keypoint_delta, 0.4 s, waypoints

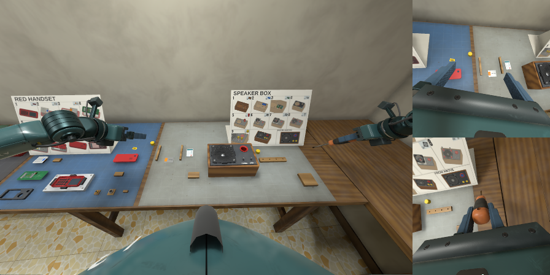R 577 390 407, -6 85 53, 100 2 9, 31. L -297 352 397, 19 71 67, 97 -3 -25, 110. Base. Head 0 43. Camera 570, 0 68 73, 100 0 0

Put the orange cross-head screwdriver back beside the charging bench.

R525547483512493513493492511 L500500500
